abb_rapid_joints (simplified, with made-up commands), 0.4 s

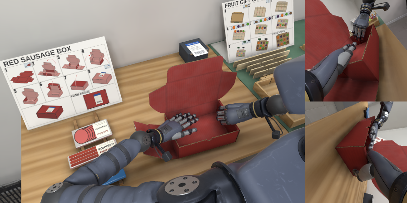R joints 47 64 -82 126 29 -27 -17, 445 -144 30, 63 1 -78, 3 100 3, 4, tips 14 40 122, 21 59 124, 4 59 124, -13 60 121, -28 60 109. L joints 49 52 -84 108 101 -16 -40, 433 55 6, 5 -42 -91, -38 83 -41, 31, tips 58 -103 74, 26 -144 97, 4 -153 102, -18 -145 97, -40 -123 85. Torso joints 702. Base. Camera -54 317 832, 65 -20 -74, -34 -94 -4
T_ROB_R: MoveAbsJ [47.0,64.0,-82.4,125.8,28.7,-27.0,-17.4], v10, fine, tool0;
T_ROB_R: g_MoveTo 3.7;
T_ROB_R: Set_thumb [13.7,40.3,121.6];
T_ROB_R: Set_index [20.8,58.8,123.7];
T_ROB_R: Set_middle [4.0,59.2,124.2];
T_ROB_R: Set_ring [-12.6,60.0,120.9];
T_ROB_R: Set_little [-27.9,60.1,109.2];
T_ROB_L: MoveAbsJ [48.9,52.1,-84.2,107.8,100.6,-16.4,-40.4], v10, fine, tool0;
T_ROB_L: g_MoveTo 30.5;
T_ROB_L: Set_thumb [57.6,-103.0,74.2];
T_ROB_L: Set_index [26.5,-143.9,96.7];
T_ROB_L: Set_middle [4.4,-153.3,102.4];
T_ROB_L: Set_ring [-17.6,-144.8,97.4];
T_ROB_L: Set_little [-40.0,-123.1,85.2];
Set_torso [701.7];
Set_base [0.0,0.0,0.0];

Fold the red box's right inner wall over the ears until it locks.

T_ROB_R: MoveAbsJ [45.8,62.8,-82.7,123.4,28.0,-25.9,-17.4], v40, fine, tool0;
T_ROB_R: g_MoveTo 0.1;
T_ROB_R: Set_thumb [16.5,48.6,119.0];
T_ROB_R: Set_index [20.9,55.8,123.0];
T_ROB_R: Set_middle [3.9,56.8,123.4];
T_ROB_R: Set_ring [-12.6,59.0,120.9];
T_ROB_R: Set_little [-27.0,58.6,109.0];
T_ROB_L: MoveAbsJ [47.5,51.9,-83.3,107.2,102.3,-16.2,-42.7], v20, fine, tool0;
T_ROB_L: g_MoveTo 28.7;
T_ROB_L: Set_thumb [53.1,-105.3,74.5];
T_ROB_L: Set_middle [4.4,-153.4,102.3];
T_ROB_L: Set_ring [-17.9,-144.1,97.9];
T_ROB_L: Set_little [-39.9,-123.1,84.3];
Set_base [0.2,0.0,0.0];
